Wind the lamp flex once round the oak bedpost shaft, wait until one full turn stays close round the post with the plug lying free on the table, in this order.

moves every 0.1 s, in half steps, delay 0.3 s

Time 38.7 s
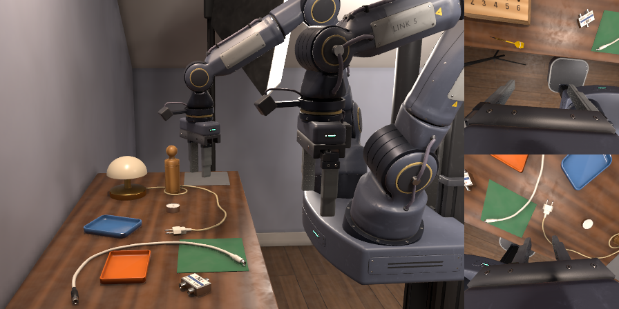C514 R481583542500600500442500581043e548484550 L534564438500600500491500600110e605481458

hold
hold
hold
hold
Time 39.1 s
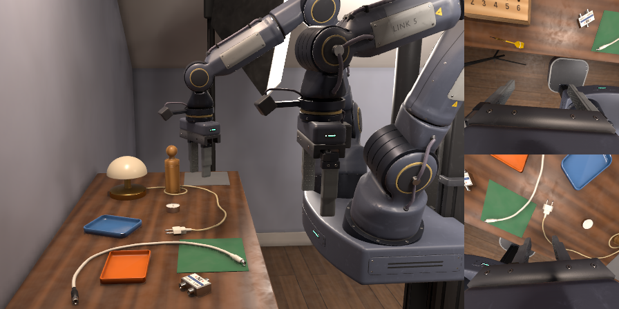C514 R481583542500600500442500581043e548484550 L534564438500600500491500600110e605481458

hold
hold
hold
hold
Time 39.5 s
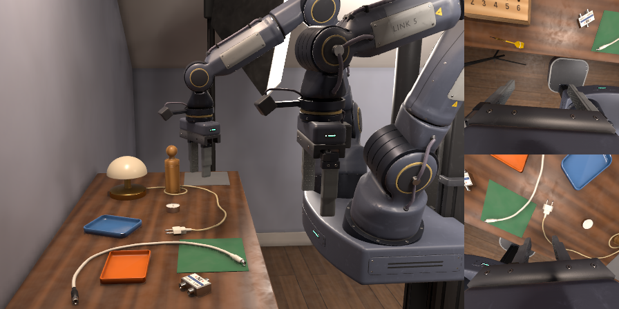C514 R481583542500600500442500581043e548484550 L534564438500600500491500600110e605481458

hold
hold
hold
hold
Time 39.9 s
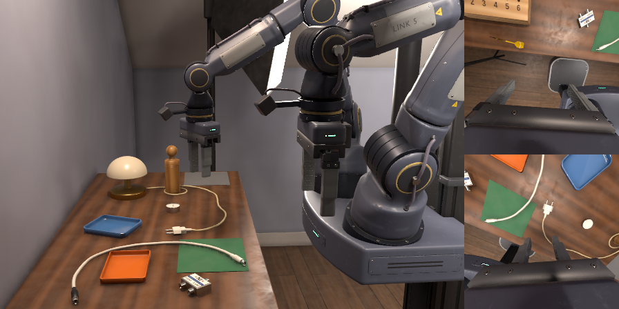C514 R481583542500600500442500581043e548484550 L534564438500600500491500600110e605481458

hold
hold
hold
hold
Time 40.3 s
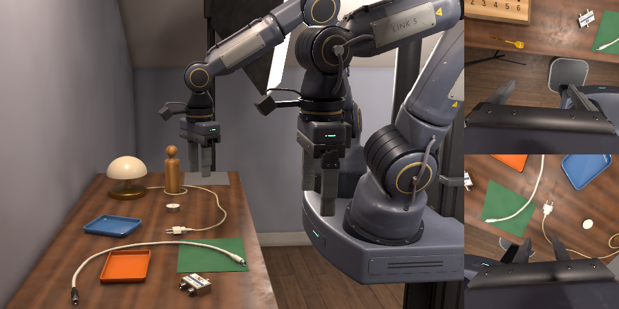C514 R481583542500600500442500581043e548484550 L534564438500600500491500600110e605481458

hold
hold
hold
hold
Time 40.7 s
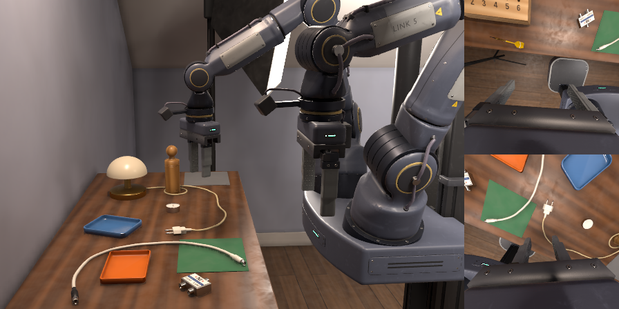C514 R481583542500600500442500581043e548484550 L534564438500600500491500600110e605481458

hold
hold
hold
hold
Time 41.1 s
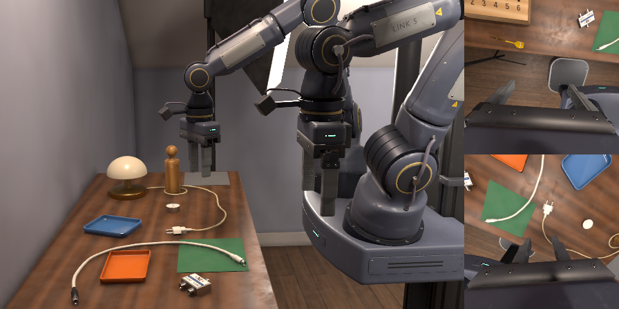C514 R481583542500600500442500581043e548484550 L534564438500600500491500600110e605481458

hold
hold
hold
hold
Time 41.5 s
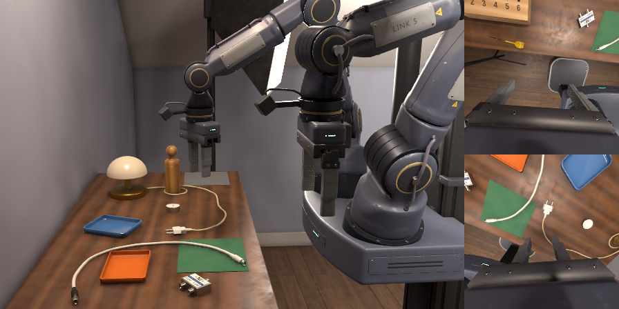C514 R481583542500600500442500581043e548484550 L534564438500600500491500600110e605481458

hold
hold
